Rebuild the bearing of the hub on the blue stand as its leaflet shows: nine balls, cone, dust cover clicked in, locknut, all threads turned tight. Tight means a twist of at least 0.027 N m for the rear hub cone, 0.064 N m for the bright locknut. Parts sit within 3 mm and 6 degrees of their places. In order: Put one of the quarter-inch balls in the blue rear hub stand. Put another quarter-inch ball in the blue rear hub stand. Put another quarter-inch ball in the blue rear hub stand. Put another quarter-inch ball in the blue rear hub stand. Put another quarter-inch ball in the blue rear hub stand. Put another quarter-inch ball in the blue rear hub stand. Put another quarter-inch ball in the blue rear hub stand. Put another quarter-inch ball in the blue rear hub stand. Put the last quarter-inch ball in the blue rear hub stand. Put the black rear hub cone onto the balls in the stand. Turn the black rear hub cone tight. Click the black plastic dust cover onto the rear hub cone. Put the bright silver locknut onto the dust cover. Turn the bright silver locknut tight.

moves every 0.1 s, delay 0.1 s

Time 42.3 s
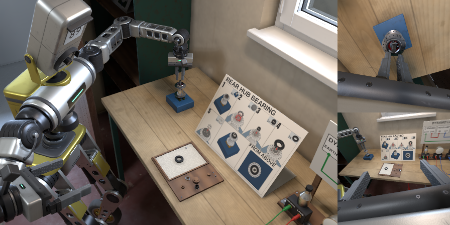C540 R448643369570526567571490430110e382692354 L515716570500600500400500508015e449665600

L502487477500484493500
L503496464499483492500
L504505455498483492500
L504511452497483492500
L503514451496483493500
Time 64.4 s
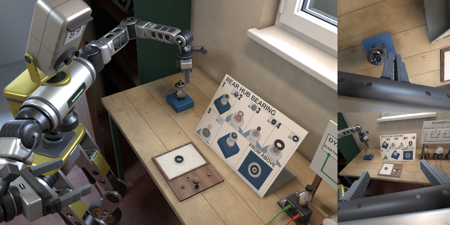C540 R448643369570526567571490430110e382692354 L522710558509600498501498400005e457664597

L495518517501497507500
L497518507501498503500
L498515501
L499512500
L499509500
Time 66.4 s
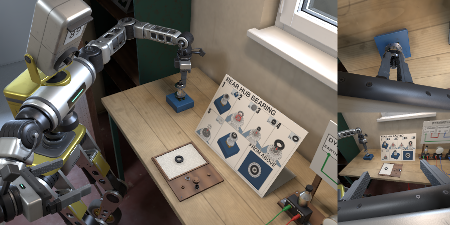C540 R448643369570526567571490430110e382692354 L519718567500600500506500400015e454665598

L492485494502495495500
L485488489503491491500
L481489486503489489500
L481491485502489488500
L487498489502489488500
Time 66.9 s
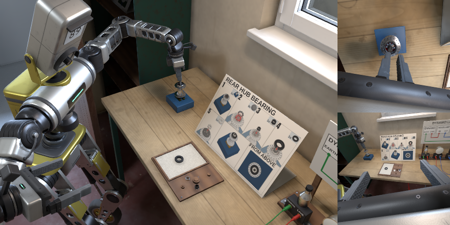C540 R448643369570526567571490430110e382692354 L513711562514599505520502402015e447665600

L493504494501490489500
L497505498500494494500
L500502500500498498500
hold
hold
L501492493497497500500
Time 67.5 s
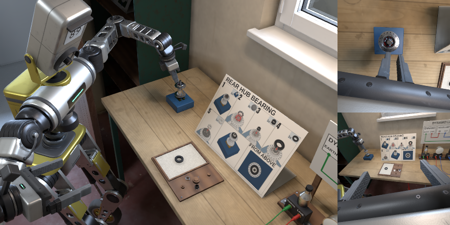C540 R448643369570526567571490430110e382692354 L510712560526596509531500405015e441665602

L503485483495494499500
L507491468494493499500
L510501455493493499500
L511508449493492499500
Re500500500 L511511447494492499500e541498481
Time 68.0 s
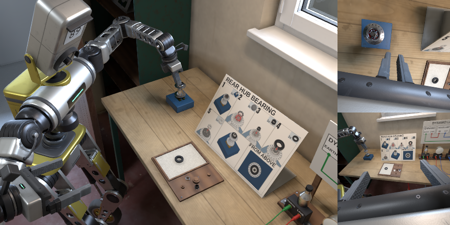C540 R448643369570526567571490430110e382692354 L513709547527596503541491409015e451665599

L510513447494493499500e541497477
L511512447494493499500e540498473
L510514448494493501500
L510514448495492502500
L510514448496492502500
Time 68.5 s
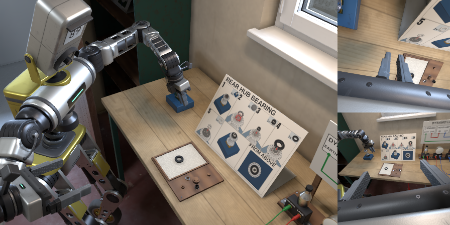C540 R448643369570526567571490430110e382692354 L519715517528596496553481417015e474664585

L510513448497493503500
L510514448497493504500
L509515449497492505500e526504453
L509516450498492505500e522505450
L510516450500492506500
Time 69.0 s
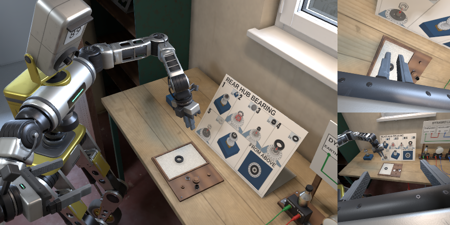C540 R448643369570526567571490430110e382692354 L524724489521598494567481428015e492667561

L509518450500492507500
L508520451500492507500
L508523453501492507500
L507527457501492507500
L505529468501492507500
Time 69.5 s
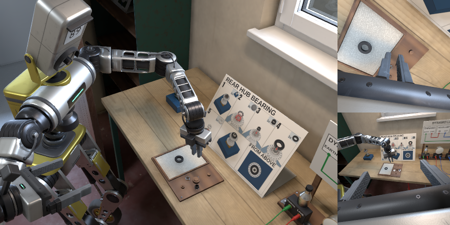C540 R448643369570526567571490430110e382692354 L529734461508600498579492439015e498673529

L503528480501493506500
L502522491501496503500
L501516498
L501511500
L501509500
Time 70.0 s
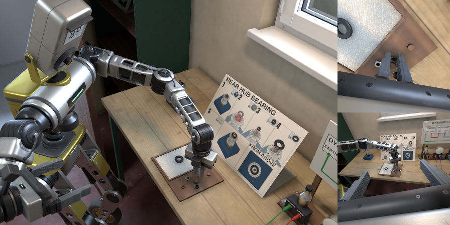C540 R448643369570526567571490430110e382692354 L530748451500600501585500447015e495680513

L501506501
L500503501
L500501500
hold
hold
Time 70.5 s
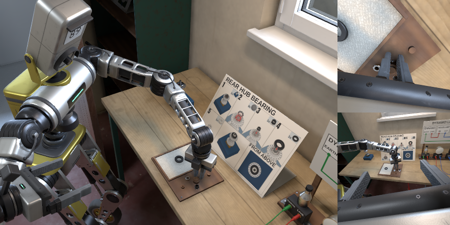C540 R448643369570526567571490430110e382692354 L531750451500600500585500447015e495682512

hold
L500500500499500500485
hold
hold
hold
L500497500
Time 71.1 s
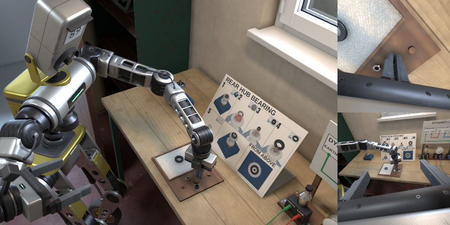C540 R448643369570526567571490430110e382692355 L531750451500600499585500447005e495682513

L500493500
L500484506500497499500
L499475515499492496500
L498471527499488494500
L496472538498487494500
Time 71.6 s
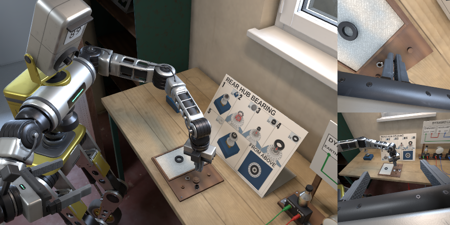C540 R448643369570526567571490430110e382692354 L530742455505600499589495454005e497678519

L495476544497488494500
L494480547497488494500
L494482549498488494500
L494483550498488494500
L494485550497488495500
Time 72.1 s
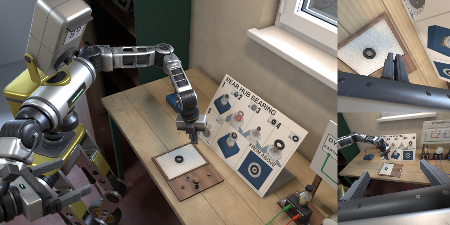C540 R448643369570526567571490430110e382692355 L527730480518598496595481476005e496672548

L494486550497488497500e479492548
L494486550497488498500e475490547
L493487551497488499500
L492488551497488500500
L492488550497488501500
